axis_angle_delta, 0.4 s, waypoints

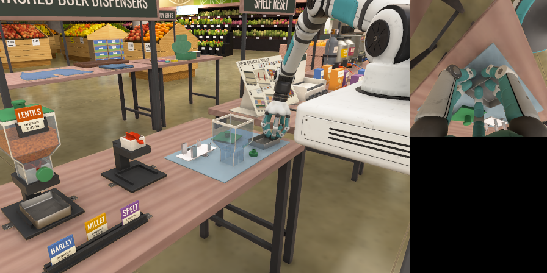R 559 -366 26, 1 19 -98, 5 98 19, 28, tips 0 -22 147, 21 -7 147, 13 18 147, -13 18 146, -21 -7 147. Base. Camera -86 694 480, 66 -66 -36, -71 -71 -1

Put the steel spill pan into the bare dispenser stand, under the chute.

position: 0.0 0.0 -0.4; rotation: -0.69 -0.66 -0.30 0.1; gripper: 1.6; thumb: 0.0 0.8 0.0; index: 0.0 0.0 0.0; middle: -0.3 -0.4 0.0; ring: 0.3 -0.5 0.0; little: 0.0 0.0 0.0
